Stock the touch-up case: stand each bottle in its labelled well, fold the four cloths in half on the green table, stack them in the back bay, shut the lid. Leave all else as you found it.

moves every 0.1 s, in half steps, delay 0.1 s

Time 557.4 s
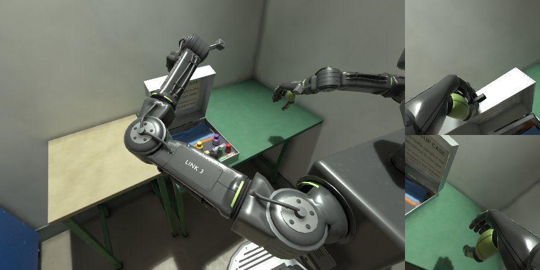C542 R583616431491598518454480587040t515519624i521574626m504574625r487575622l472577609e676581399 L479583433489594533548535419005t516462623i522442625m505441624r488441622l472443609e469574330

L494504533 B485501502
L494504531500502500500 B486501502
L494504529 B486500501
L494504527 B487500501
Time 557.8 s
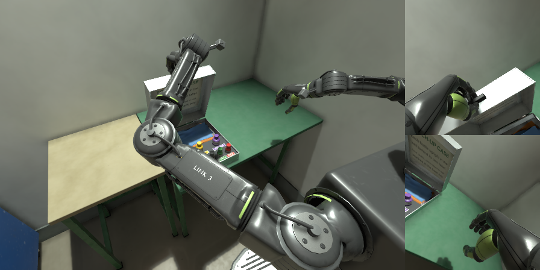C542 R585616425491598518454480586040t515519624i521574626m504574625r487575622l472577609e678581393 L479583433489594533548535419005t516462623i522442624m505441624r488441622l472443609e475574328

L496504526 B488501502
L496504524 B489501502
L496504522 B489500501
L496504520 B490500501
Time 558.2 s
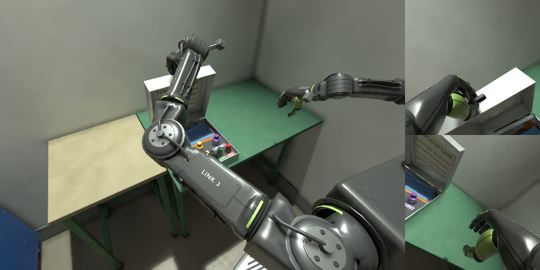C542 R586616420490598518453480586040t515519624i521574626m504574625r487575622l472577609e679581388 L479583433489594533548535420005t516462623i522442624m505441624r488441622l472443609e480573327

L497504518 B492500501
L497504516498502500500 B493500501
L497504514 B493501501
L499504512 B494501500
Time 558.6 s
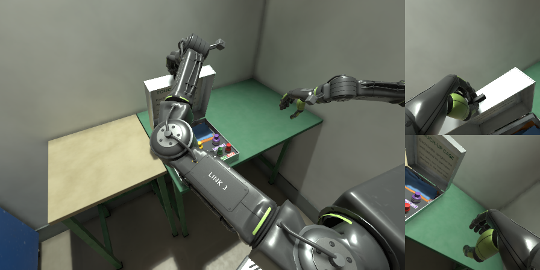C542 R587616416490598518453480586040t515519624i521574626m504574625r487575622l472577609e680581385 L479583433488594533548534419005t516462623i522442624m505441624r488441622l472443609e484573326

L499504508 B496500500
L500504506 B497500501
hold
L500504502
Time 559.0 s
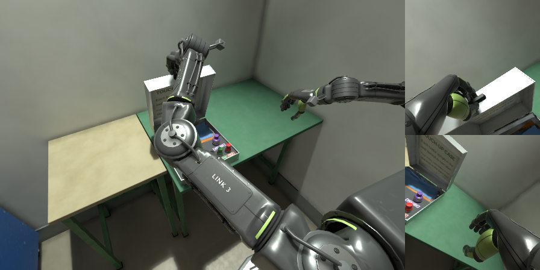C542 R587616415490598518453480586040t515519624i521574626m504574625r487575622l472577609e680581383 L479583433488594533548534419005t516462623i522442624m505441624r488441622l472443609e487572326

hold
hold
L507502487502500502500
L512504475504500502500
